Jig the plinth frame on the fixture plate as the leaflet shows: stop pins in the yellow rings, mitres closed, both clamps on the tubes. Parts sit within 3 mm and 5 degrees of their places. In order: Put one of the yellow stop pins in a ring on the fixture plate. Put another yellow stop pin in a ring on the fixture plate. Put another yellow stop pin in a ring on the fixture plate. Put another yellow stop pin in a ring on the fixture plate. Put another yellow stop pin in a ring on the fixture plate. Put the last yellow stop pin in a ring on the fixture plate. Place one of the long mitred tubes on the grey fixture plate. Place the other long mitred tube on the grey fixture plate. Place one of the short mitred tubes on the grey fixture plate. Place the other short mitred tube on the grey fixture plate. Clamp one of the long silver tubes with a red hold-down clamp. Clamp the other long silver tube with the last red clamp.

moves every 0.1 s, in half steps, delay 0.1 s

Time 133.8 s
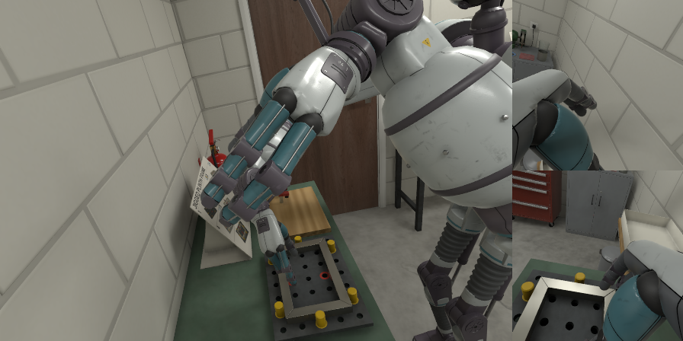C527 R495652405535593493484498401056t522506654i521610655m508555593e531577530 L487534320419559499503505600119t521514652i530370654m506370654e592593308

R497492639496534485500t500510500i500489500e546490640
R499494639496534485500t500509500i500490500e554492636
R499496641494534483500t500509500i501490500e563496629
R499496641492534485500t500509500i501489500e572496624
R499496641492534487500t499509500i500495500e579496617
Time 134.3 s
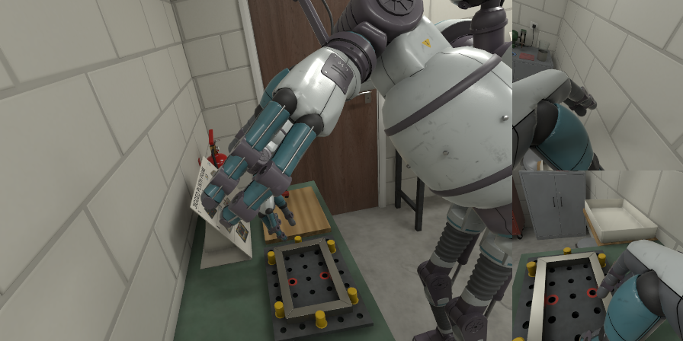C527 R495649442542587476453499411033t522521654i522594655m508555593e545574568 L487534320419559499503505600119t521514652i530370654m506370654e593593308

R501500642492534487500t499504500i500495500e585500610
R499500641492534487500t500504500i500497500e590502603
R499502639490534486500t500502499i500496499e593502593
R501504640490536488500t501513497i502487497m500500497e596500585
R501504640489536490500t500502500i500499500m500499500e598500577
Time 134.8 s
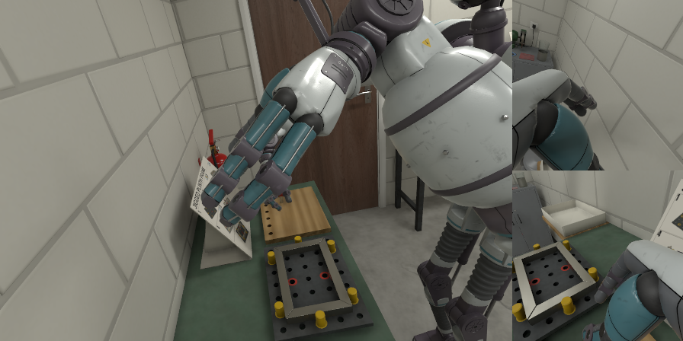C527 R495648479541580456427499431020t521530653i522585655m508555593e568574597 L487534320419559499503505600119t521514652i530370654m506370654e592593308

R503506640487534490500t501506499i501495499m500500499e597502569
R503506640487532490500t500496501i499506501m500500502e594500559
R501508640489532492500t500497501i499504501e590498550
R499508637489530494500e581496541
R504518634491526495500e570500533
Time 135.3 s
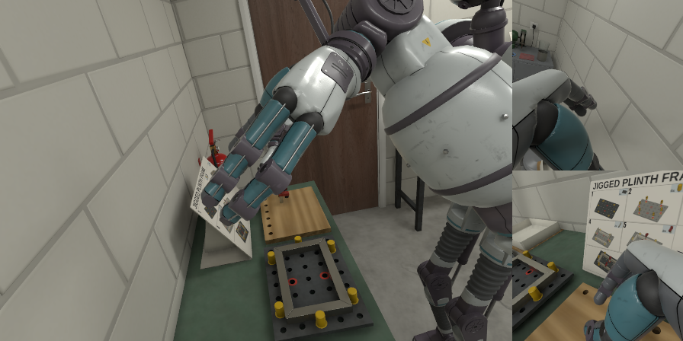C527 R494649516530571436409500458014t522534653i523583654m509554593e594573615 L487533320419558499503506600119t521514652i530370654m506370654e593593308

R502518624490522497500e559500525
R501522599492518497500e540500516
R499522573494512499500e527506508
R502522541498506500500e516512504
R501516518e508512501
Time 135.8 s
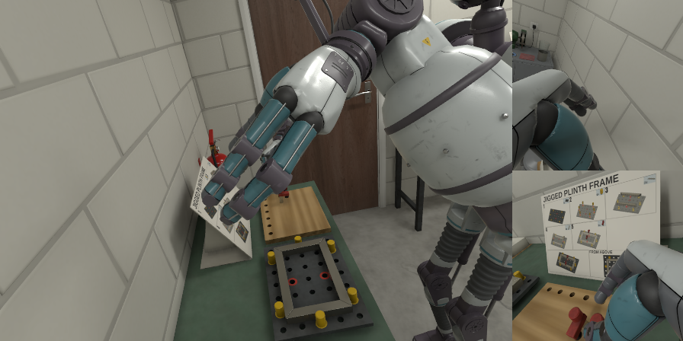C527 R494653545519565426403500475017t521532653i523584655m509554593e607574621 L487534320419559499503506600119t521514652i530370654m506370654e593593308

R501510504500502498500
R498498500
hold
hold
R496504489
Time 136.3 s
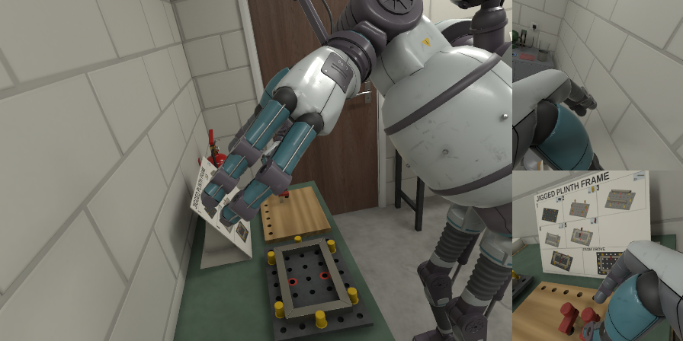C527 R495655547518564426403500477017t521532653i523584655m509554593e608575621 L487534320419559499503506600119t521514652i530370654m506370654e592593308

R491510478e491522493
R490512472500498500500
R491512476
R495516481500500502500
R500520488e499520496
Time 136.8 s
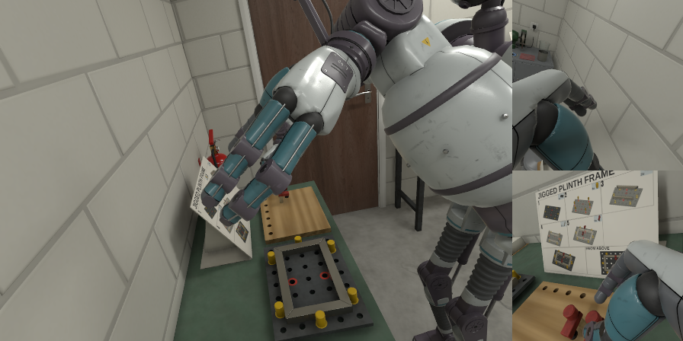C527 R493657543518564426403500476017t521532653i523584655m509554593e606579619 L487534320419559499503506600119t521514652i530370654m506370654e593593308

R501520490e503524496
R503520490e501520496
R501518490e501516496
R501514494e501514496
hold
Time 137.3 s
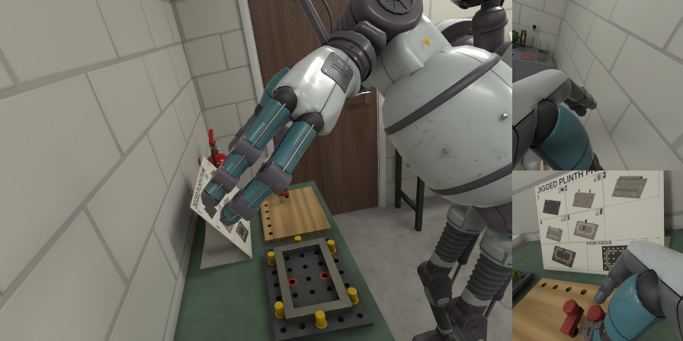C527 R493662540518565426403500476017t521532653i523584655m509554593e606584618 L487533320419559499503506600119t521514652i530370654m506370654e592593308

hold
hold
hold
Rt500505500i501496500
Rt500507500i501495500
Ri501495500
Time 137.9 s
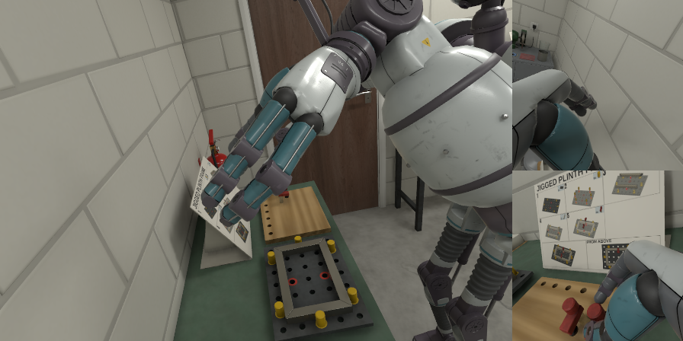C527 R493663539518565426403500477014t521534654i523582655m509554593e606585618 L487534320419559499503506600119t521514652i530370654m506370654e593593308

Rt500506500i500495500
Rt500500499i500498500
Rt501509497i501491497m500500498
Rt502518494i503482494m500499496
Rt503526491i504476491
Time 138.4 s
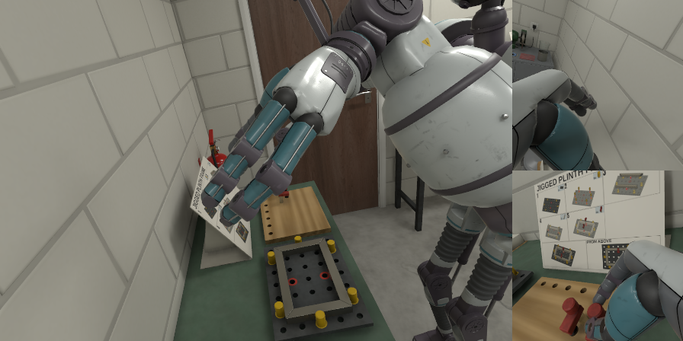C527 R493663539518565426403500477008t521538653i524578655m509554592e606585618 L487534320419559499503506600119t521514652i530370654m506370654e593593308

R500498500m500500496
R500494498m500500496
R500486500t503524492m500500496
R500476500m500500496
R500464502
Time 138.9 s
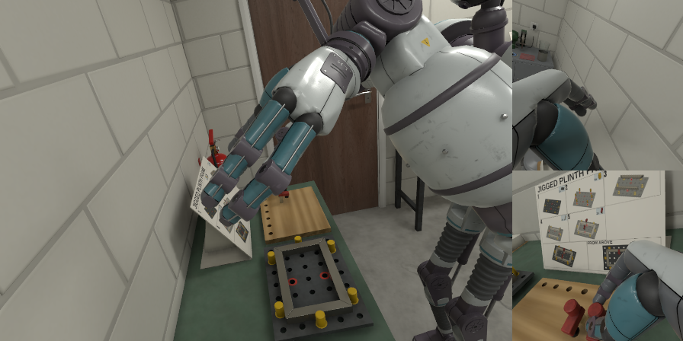C527 R493662539518565426403500477006t521540653i523578654m509554586e606584618 L487534320419559499503506600119t521514652i530370654m506370654e593593308

R500450502m500500496
R500436500
R500422498m500500496
R502420486
R505426468t504524492m500501498
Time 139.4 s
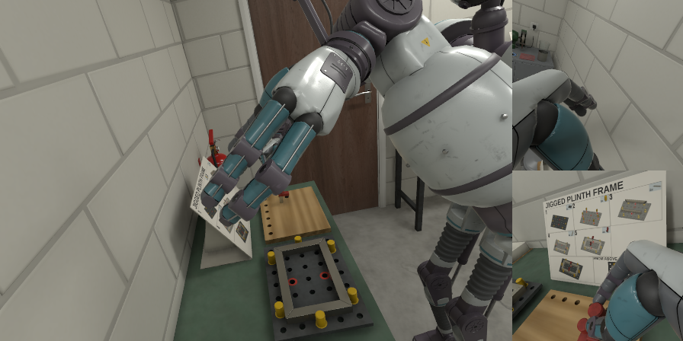C527 R493646539517565426403499477006t520540652i523578654m509554580e609578621 L487534320419559499503506600119t521514652i530370654m506370654e593593308

R511440441498500498500
R515452413499500496500e486486498
R519466390e475490494
R521478376500500498500e465496489
R524488370500500498500e456502483
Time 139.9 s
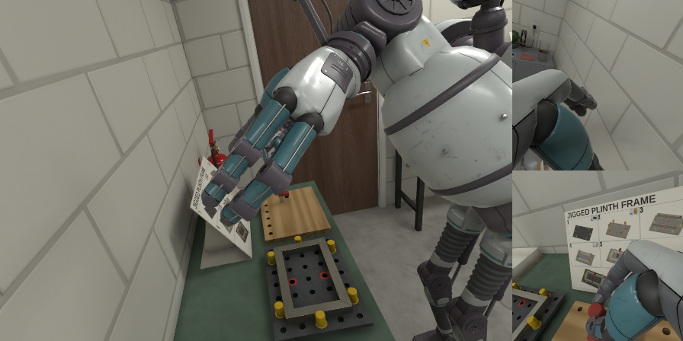C527 R497633518519564426403502477006t520540652i523578654m509555579e608573621 L487534320419559499503506600119t521514652i530370654m506370654e592593308

R524490368498500498500e449504478
R526500368499500496500e439504473
R526502370
R524506370501500496500
R524510368
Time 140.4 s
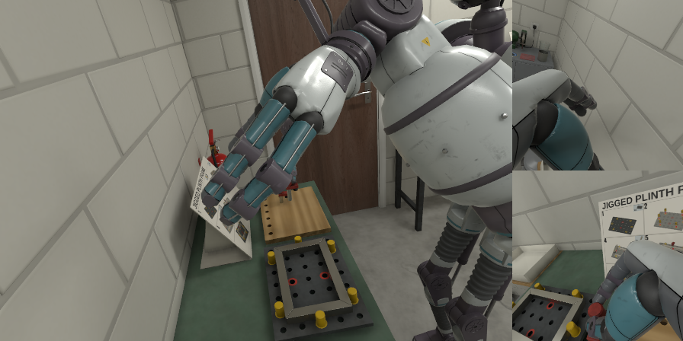C527 R504632482521563425403504476006t520540652i523578654m509555579e593574614 L487534320419559499503506600119t521514652i530370654m506370654e592593308

R524514368500500498500
R526518370500500498500
R524520370499500496500e434568431
R523524372e439576422
R523530374500502498500e444582417
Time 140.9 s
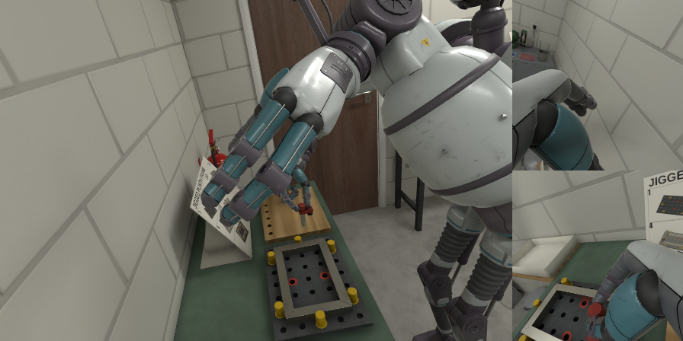C527 R510637447524562426403508475006t520540652i523578654m509555579e573585599 L487534320419559499502506600119t521514652i530370654m506370654e592593308

R523536376500502498500e451584410
R521540386e461582411
R517542403e473572421
R514544431t505524492m500501500e487558439
R508540461
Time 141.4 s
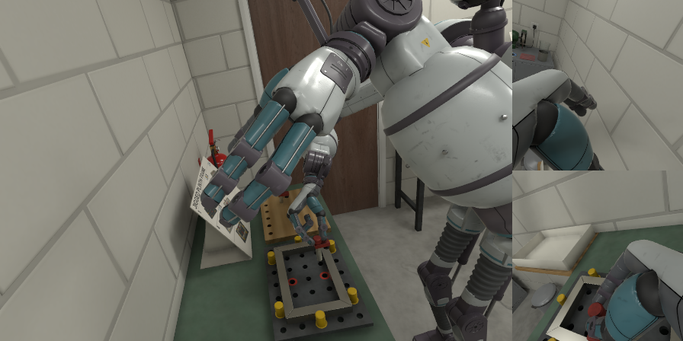C527 R516647417525562426404509475006t520540652i523578654m509555579e561605576 L487534319419559499503506600119t521514652i530370654m506370654e592593308

R505530482
R503522496500502498500
R500512502
hold
hold
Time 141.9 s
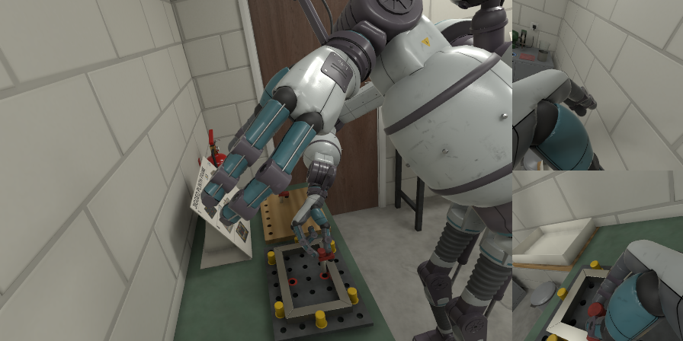C527 R517654414525562425403510476006t521540652i523578654m509556579e561612570 L487534320419559499503506600119t521514652i530370654m506370654e592593308

hold
R500498500
R500500500500502500500
R502504498498504500500
R504508499498508500500
R502508498500510500500
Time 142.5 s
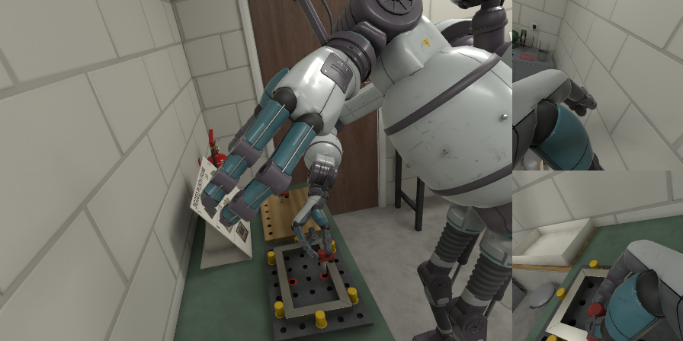C527 R517654413523561425403510478006t521540652i523578654m509556579e562614570 L487534320419559499503506600119t521514652i530370654m506370654e593593308

R502508500500508500500
R500508500
R502510500
R500508500
R500508500
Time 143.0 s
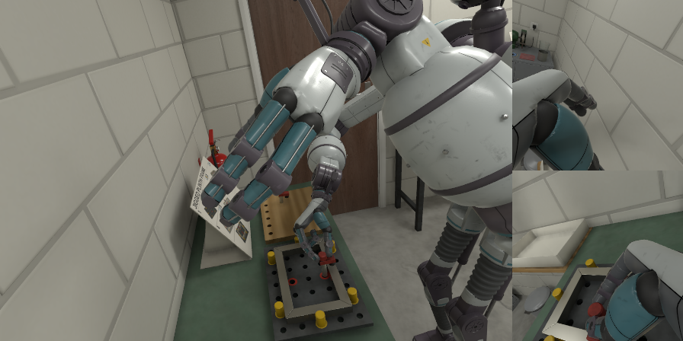C527 R517657413520561424402510483006t521540652i523578654m509556579e565619569 L487534320419559499503506600119t521514652i530370654m506370654e593593308

R500508500
R500510500t506523492
R500510500
R502508500
R502508500
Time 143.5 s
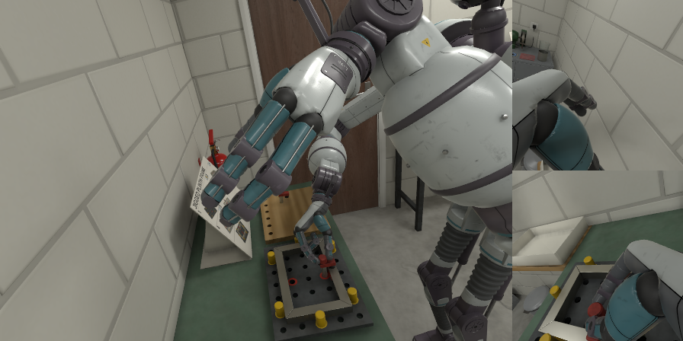C527 R517660413520561424402510483007t521540653i523578654m509556579e566620569 L487534320419559499503506600119t521514652i530370654m506370654e592593308

R500506500
R500502500
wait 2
R500500500t503512497i502488497
Rt501500500i500499500
Rt500499500i500501500
hold
Rt500499500i500500499
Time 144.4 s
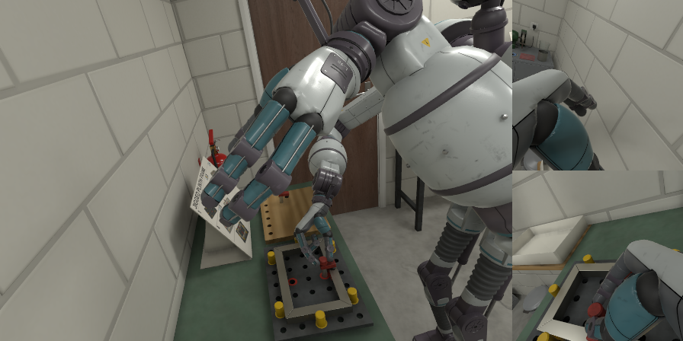C527 R517661413520561424402510483009t521538653i523579655m509556579e566621569 L487534320419559499503506600119t521514652i530370654m506370654e592593308

Ri500500499
Rt500496500i499504500
hold
Rt501496500m500500501
Rm500499506
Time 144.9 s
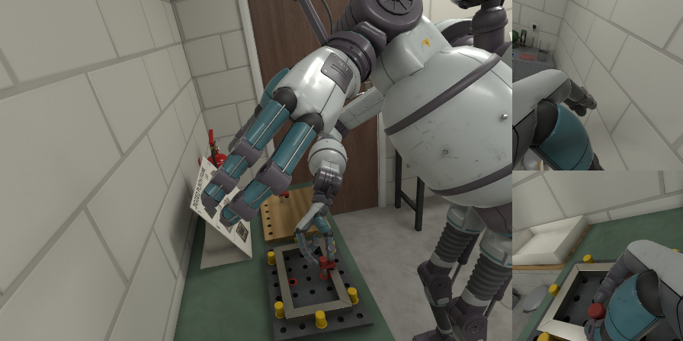C527 R517661413520561424402510483014t521535653i523583654m509556579e566621569 L487534320419559499503506600119t521514652i530370654m506370654e593593308

R500498500t500498500m500500507
Rm500500507
R500496502m500501505e495490503
R499492504m500500503e493488505
R499482508m500500503
